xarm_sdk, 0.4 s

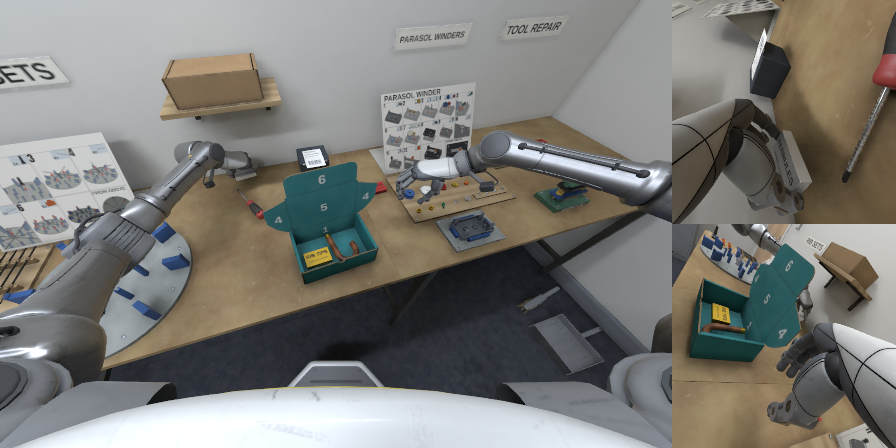R 607 -226 144, 5 20 -98, 27 94 21, 43, tips 14 21 134, 25 80 135, 6 81 135, -12 81 131. L 846 366 41, 50 20 -85, -42 91 -4, 50, tips 11 -6 134, 16 -96 136, 7 -47 73, -11 -44 65. Base. Head 0 52. Camera 132 0 621, 62 0 -79, 0 -100 0
right.set_servo_cartesian([607.1, -225.5, 144.1, 168.1, -0.1, 164.3])
right.set_gripper_position(353)
right.move_thumb(13.8, 21.3, 134.1)
right.move_index(24.9, 80.5, 135.1)
right.move_middle(6.2, 80.6, 134.9)
right.move_ring(-11.6, 81.0, 131.5)
left.set_servo_cartesian([846.3, 366.4, 41.4, -177.5, 32.2, -153.7])
left.set_gripper_position(407)
left.move_thumb(11.3, -6.0, 134.1)
left.move_index(16.5, -96.5, 135.7)
left.move_middle(6.8, -47.2, 72.7)
left.move_ring(-10.7, -43.5, 64.7)
base.move(0.0, 0.0, 0.0)
head.move(0.0, 51.6)

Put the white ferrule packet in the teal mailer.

right.set_servo_cartesian([607.2, -225.6, 144.0, 168.0, -0.1, 164.3])
right.set_gripper_position(355)
right.move_thumb(13.2, 21.1, 134.1)
right.move_index(24.9, 80.5, 135.0)
right.move_middle(6.2, 80.7, 134.8)
right.move_ring(-11.5, 81.1, 131.4)
left.set_servo_cartesian([836.7, 362.7, 57.0, -177.3, 32.1, -153.7])
left.set_gripper_position(288)
left.move_thumb(12.0, -17.6, 134.0)
left.move_index(17.0, -85.2, 136.2)
left.move_middle(6.8, -47.7, 68.7)
left.move_ring(-10.8, -44.6, 61.6)
base.move(0.1, 0.0, 0.0)
